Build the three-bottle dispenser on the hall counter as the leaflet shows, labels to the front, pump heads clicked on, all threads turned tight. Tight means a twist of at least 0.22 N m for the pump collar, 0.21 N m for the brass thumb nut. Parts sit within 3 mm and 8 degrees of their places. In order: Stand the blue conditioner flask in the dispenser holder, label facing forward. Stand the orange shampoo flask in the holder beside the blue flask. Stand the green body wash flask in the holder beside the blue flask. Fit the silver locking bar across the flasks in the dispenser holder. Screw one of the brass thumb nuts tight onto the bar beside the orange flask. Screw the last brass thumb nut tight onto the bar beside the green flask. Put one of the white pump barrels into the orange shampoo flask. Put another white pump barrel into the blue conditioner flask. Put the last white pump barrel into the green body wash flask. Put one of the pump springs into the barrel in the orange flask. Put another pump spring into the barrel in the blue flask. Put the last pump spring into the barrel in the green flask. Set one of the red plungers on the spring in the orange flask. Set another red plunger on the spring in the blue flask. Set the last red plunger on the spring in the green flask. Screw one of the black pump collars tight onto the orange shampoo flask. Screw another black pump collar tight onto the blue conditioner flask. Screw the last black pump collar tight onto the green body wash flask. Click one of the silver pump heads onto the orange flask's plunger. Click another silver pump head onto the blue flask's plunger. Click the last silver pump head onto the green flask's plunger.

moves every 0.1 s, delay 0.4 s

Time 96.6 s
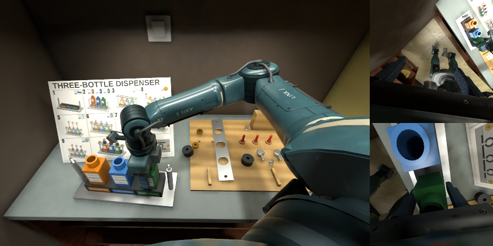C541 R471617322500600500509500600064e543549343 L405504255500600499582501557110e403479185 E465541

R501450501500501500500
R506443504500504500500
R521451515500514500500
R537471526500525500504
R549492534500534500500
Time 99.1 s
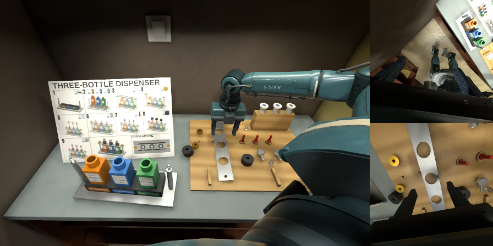C541 R535616367500600500600500495068e595543324 L405504255500600499582501557110e403479185 E465541

R499534479500499500500
R499534480
R499530484
R500523490
R500512496
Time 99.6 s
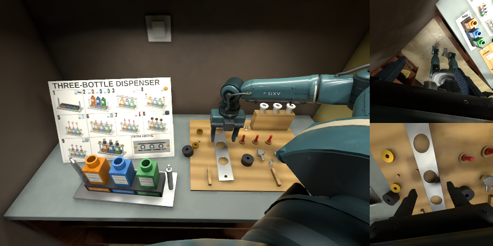C541 R535624362500600500600500495068e595544323 L405504255500600499582501557110e403479185 E465541

hold
hold
R499500500499499500472
hold
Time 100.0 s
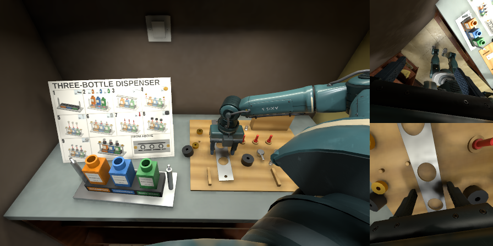C541 R535634357500600501600500495068e595547324 L405504255500600499582501557110e403479185 E465541

R500500500500500500500
hold
hold
hold
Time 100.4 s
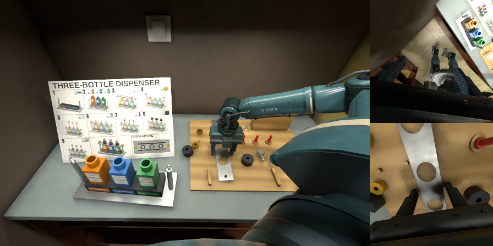C541 R535634357500600500600500496058e595547324 L405504255500600499582501557110e403479185 E465541

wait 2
R499485500
R497468500500502501500
R486452497501507501500
R475445491500512501500
